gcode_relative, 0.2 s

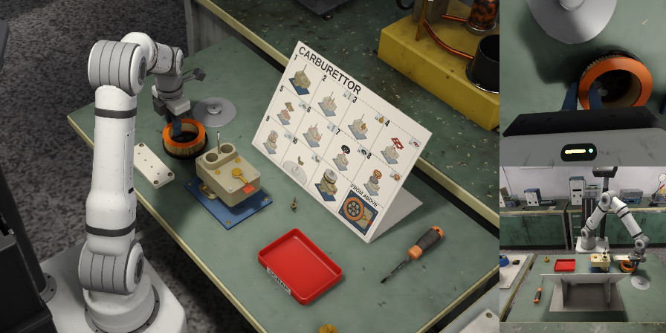R 422 362 21, -1 -1 -100, 5 -100 1, 17. Base. Camera -184 -829 1292, 40 55 -73, 81 -58 0

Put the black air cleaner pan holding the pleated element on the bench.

G91 G1 X-0.5 Y-0.2 Z-3.4 A0.0 B0.0 C0.0 S32.3
